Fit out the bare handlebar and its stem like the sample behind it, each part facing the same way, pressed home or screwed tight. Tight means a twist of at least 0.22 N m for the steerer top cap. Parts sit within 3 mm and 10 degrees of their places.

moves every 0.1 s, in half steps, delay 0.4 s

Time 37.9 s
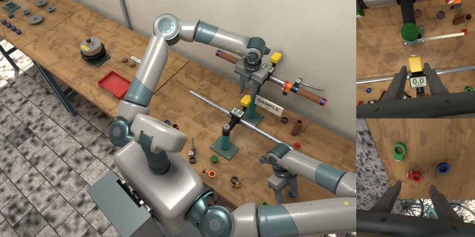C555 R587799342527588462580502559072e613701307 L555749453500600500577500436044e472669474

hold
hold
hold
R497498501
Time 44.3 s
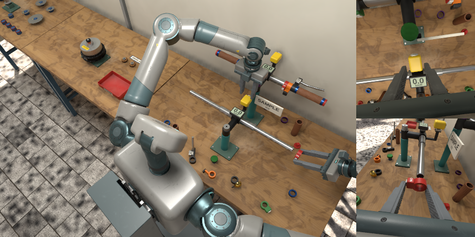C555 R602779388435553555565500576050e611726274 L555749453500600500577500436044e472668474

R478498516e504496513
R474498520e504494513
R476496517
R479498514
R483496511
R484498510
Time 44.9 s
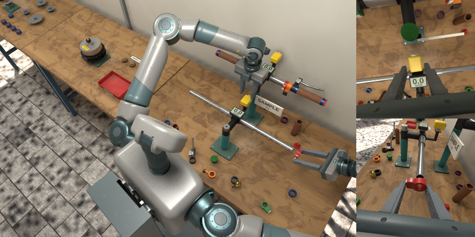C555 R600779389435553555565500576050e611726275 L555749453500600500577500436044e472668474

R485498510
hold
hold
R495498502
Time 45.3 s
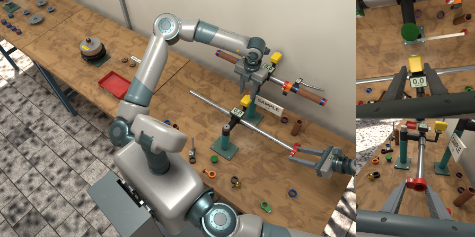C555 R597779392436553555565500576050e611726276 L555749453500600500577500436044e472668474

hold
hold
hold
R478498516
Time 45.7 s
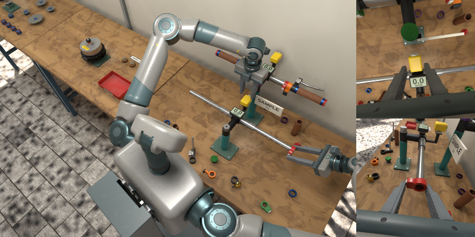C555 R596779393435553555565500576050e611726277 L555749453500600500577500436044e472668474

R459498531
R441498548
R433498555e512496547
R429498558
R429498558
R429498558
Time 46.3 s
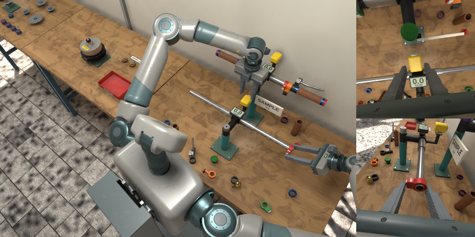C555 R592779396435553555565500576050e612726279 L555749453500600500577500436044e472668474

R429496558
R429496558e510494559
R430496556e508492563
R437498551e507494560
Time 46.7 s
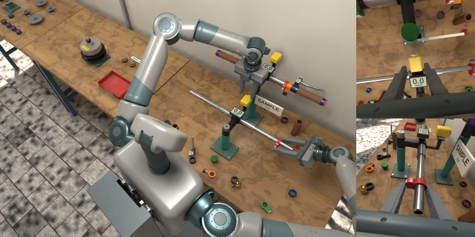C555 R580779406435553555565500576050e614725287 L555749453500600500577500436044e472668474

R445498546e505496555
R455498535e503500547
R464498526e502500535
R470498523e501502532
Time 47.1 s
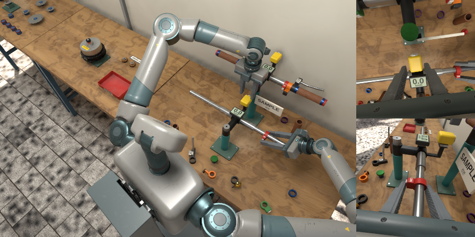C555 R569779416436553555565500576050e615723297 L555749453500600500577500436044e472668474

R474498520e501502528
R467496524e500502534
R463496528e501502532
Re500504530
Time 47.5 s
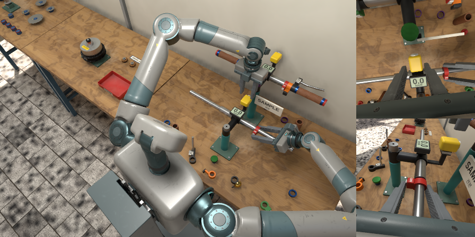C555 R562779422436553555565500576050e615723302 L555749453500600500577500436044e472668474

hold
hold
hold
hold
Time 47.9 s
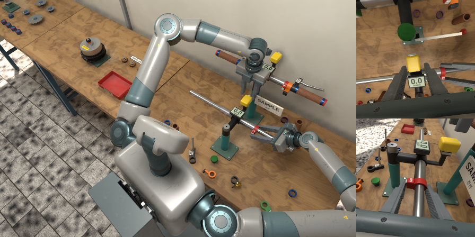C555 R562779422436554555565500576050e615722304 L556749452500600501577500436044e472668474

hold
R479498514
R488498505
R496498498
